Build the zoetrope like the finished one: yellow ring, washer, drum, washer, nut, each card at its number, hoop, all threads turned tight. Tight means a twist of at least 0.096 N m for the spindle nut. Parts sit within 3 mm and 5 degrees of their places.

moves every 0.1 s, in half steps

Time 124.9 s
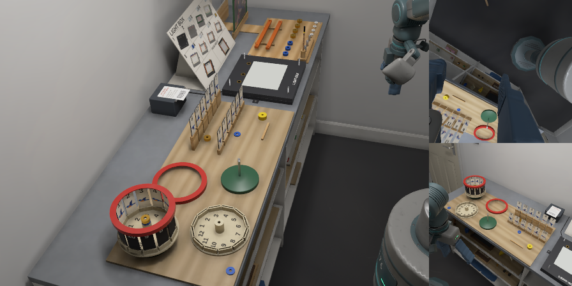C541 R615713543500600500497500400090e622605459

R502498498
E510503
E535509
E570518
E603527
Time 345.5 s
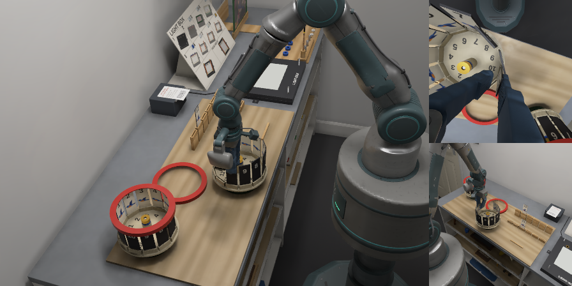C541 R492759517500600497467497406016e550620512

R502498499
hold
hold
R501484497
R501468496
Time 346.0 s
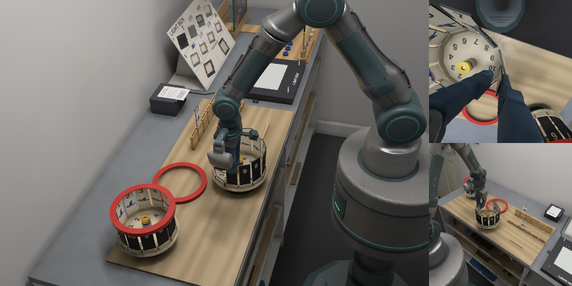C541 R492759516500600497467497406016e550620512

R501450497
R503446501
R501456515501508502500
R501472534500518500500
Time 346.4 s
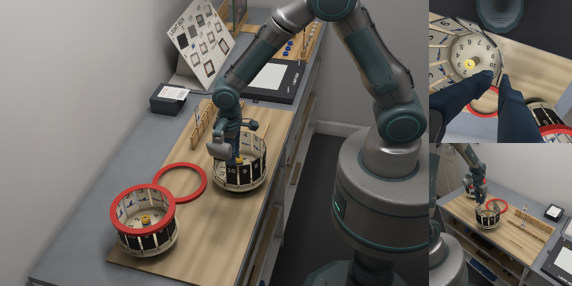C541 R492749517500600497465497406016e556616512

R498488569500538500500
R499498602502554499500
R500504630502570499500
R501502642502576499500
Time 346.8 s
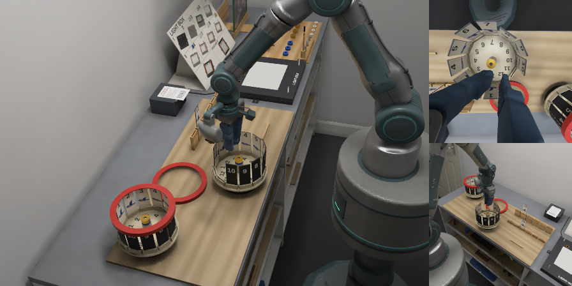C541 R491749535499600498436498423016e556617520

R498502647503580500500
R498502647503580500500
R499504647503580499500
R500504645503580499500
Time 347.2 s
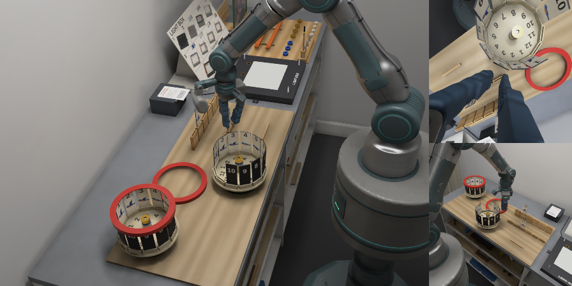C541 R490749565499600498405498469016e554622534

R499504637503576499500
R499502626502570498500
R499502606504558498500
R500502584504546500500
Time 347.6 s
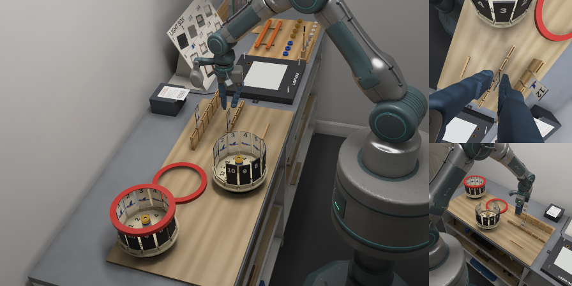C541 R490750591500600499401500517016e551629547

R501508557502532500500
R502514534502522500500
R500520515
R499518504
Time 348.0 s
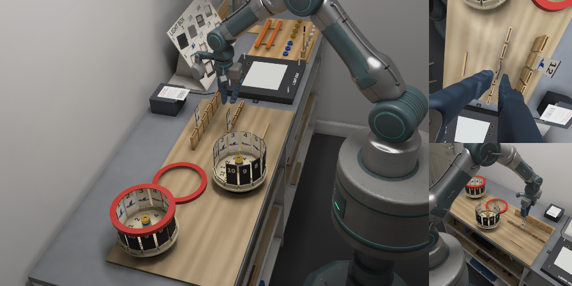C541 R489753599500600499406500533016e550633552

R502512499
hold
hold
R501498497
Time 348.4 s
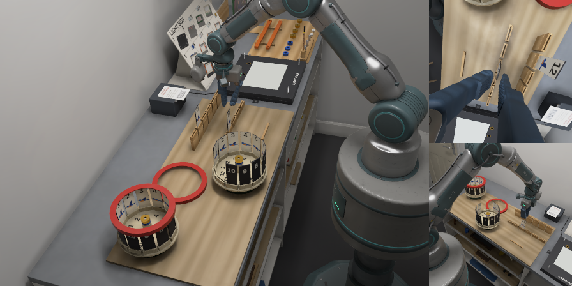C541 R490755600500600500406500533016e549634552

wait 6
R503496497
hold
hold
R501496497
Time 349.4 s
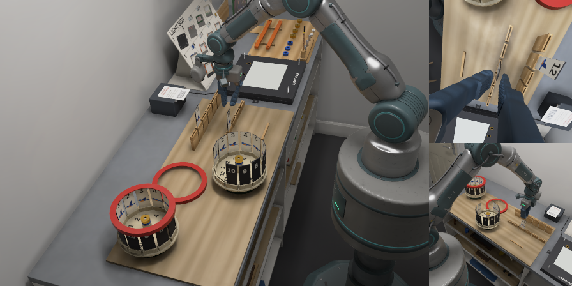C541 R489755599500600500406500533016e549634552

hold
R501500497
R503514497
R503532497
R504552499
